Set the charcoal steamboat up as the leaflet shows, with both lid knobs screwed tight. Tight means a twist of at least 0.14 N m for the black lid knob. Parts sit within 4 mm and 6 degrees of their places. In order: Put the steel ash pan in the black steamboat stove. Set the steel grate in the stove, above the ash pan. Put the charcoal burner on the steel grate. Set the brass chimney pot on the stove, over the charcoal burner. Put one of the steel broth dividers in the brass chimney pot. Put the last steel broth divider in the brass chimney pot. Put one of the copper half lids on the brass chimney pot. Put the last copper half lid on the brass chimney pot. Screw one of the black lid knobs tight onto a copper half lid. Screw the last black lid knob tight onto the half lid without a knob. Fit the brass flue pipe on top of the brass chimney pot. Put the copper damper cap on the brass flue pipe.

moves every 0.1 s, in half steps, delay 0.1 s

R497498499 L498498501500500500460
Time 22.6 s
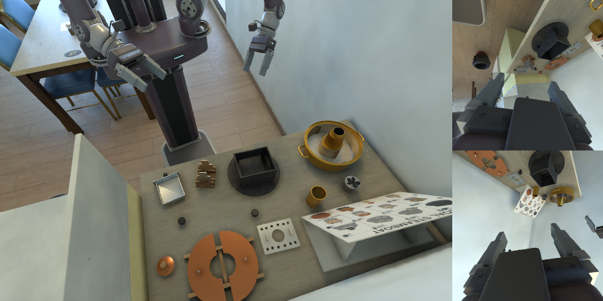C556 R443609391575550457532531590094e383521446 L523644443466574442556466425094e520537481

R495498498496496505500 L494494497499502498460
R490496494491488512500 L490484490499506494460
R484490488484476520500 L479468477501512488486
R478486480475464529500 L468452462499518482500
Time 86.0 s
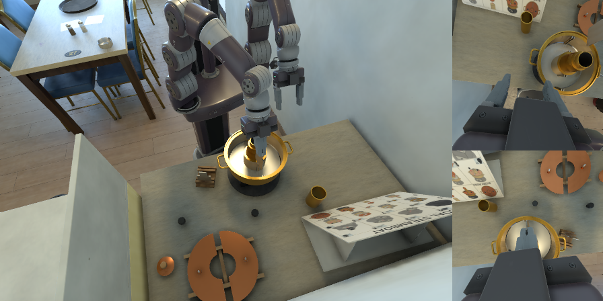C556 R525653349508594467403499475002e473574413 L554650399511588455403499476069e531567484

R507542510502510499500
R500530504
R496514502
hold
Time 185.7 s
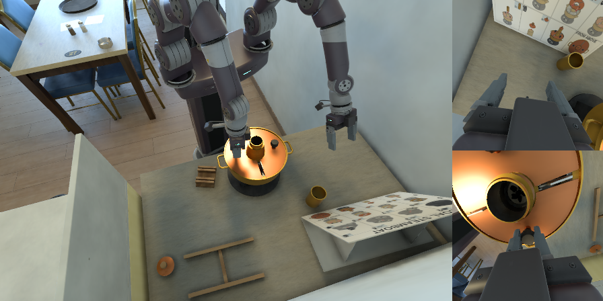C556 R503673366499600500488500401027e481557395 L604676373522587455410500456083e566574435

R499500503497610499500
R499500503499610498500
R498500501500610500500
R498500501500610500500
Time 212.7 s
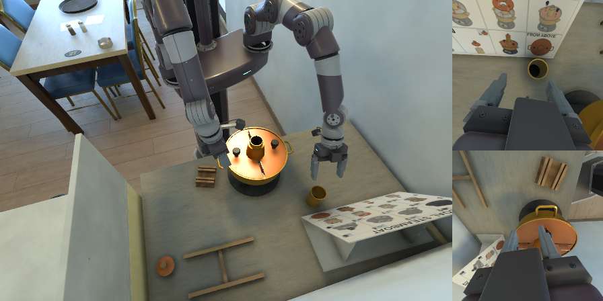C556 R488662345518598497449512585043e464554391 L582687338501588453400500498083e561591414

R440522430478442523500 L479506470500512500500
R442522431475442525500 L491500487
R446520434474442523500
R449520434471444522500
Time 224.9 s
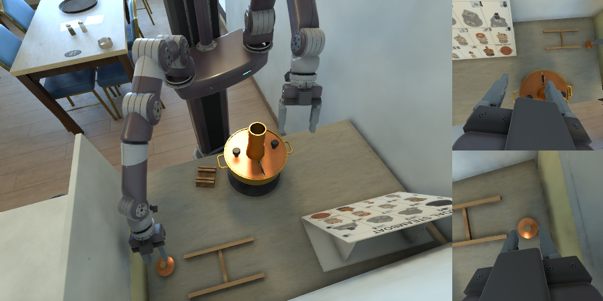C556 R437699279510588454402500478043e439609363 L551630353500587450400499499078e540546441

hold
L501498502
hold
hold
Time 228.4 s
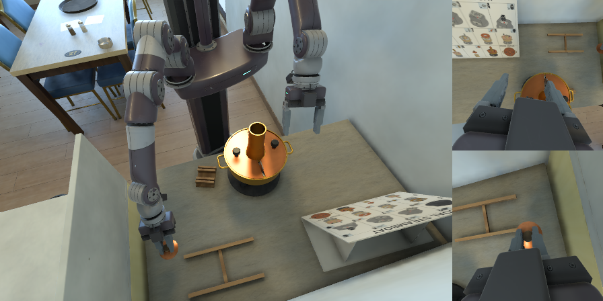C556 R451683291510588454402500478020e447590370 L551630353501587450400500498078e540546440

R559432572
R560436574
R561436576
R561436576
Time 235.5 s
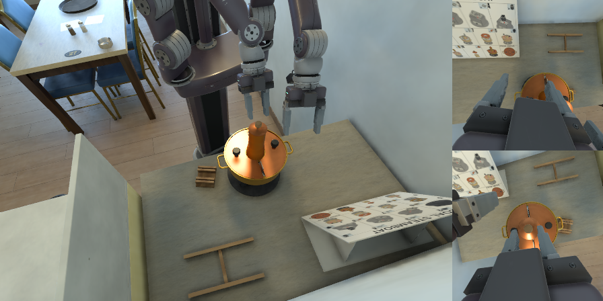C556 R520627376510589455402500478040e465537427 L551630353501586450400500498078e540547441

R483466582
R484476579
R488486559
R493492538
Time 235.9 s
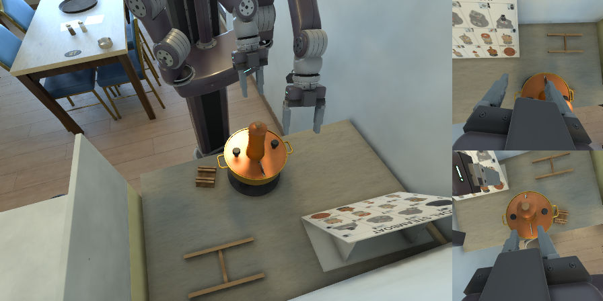C556 R517623390510589455402500478040e456535433 L551630353501586450400500498078e540547441

R496498518
hold
hold
R499498503
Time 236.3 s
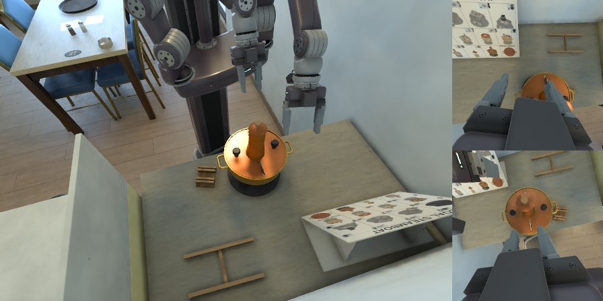C556 R517623392510589455402499478040e455535433 L551630353501586450400500498078e540547441

hold
hold
hold
hold
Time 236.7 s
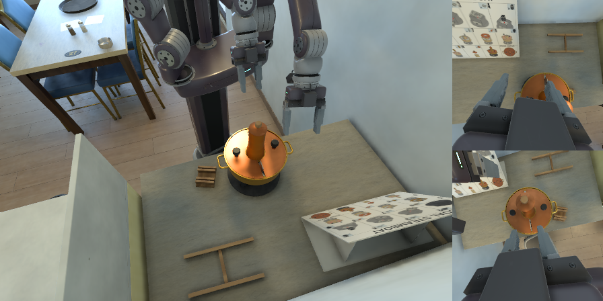C556 R516623392510589455402499478040e455534433 L551630353501586450400500498078e540547441

hold
hold
hold
hold
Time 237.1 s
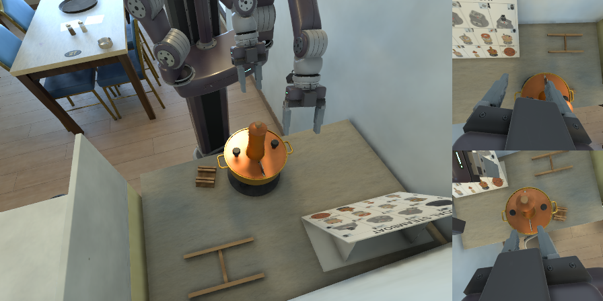C556 R516623392510589455402499478040e455534433 L551630353501586450400500498078e540547441

done
